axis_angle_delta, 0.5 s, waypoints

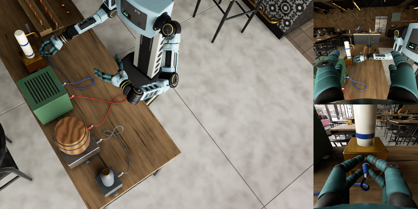R 541 -366 71, 93 -26 -26, -27 -96 0, 5, tips 19 -11 131, 19 10 131, -19 13 131, -19 -12 131. L 469 143 407, -15 -99 -7, -99 15 -2, 112, tips 19 66 131, 19 -66 131, -19 -66 131, -19 66 131. Base. Camera 978 706 1683, -37 -17 -91, -64 76 12

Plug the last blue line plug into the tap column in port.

right position: -0.3 0.0 0.0; rotation: -0.14 -0.99 0.04 0.9; gripper: 0.5; thumb: 0.0 -0.1 0.0; index: 0.0 0.1 0.0; middle: 0.0 -3.7 -2.5; ring: 0.0 3.6 -2.5
left position: 0.3 0.0 -0.2; rotation: 0.63 0.75 -0.21 0.1
base: 0.0 0.0 0.0
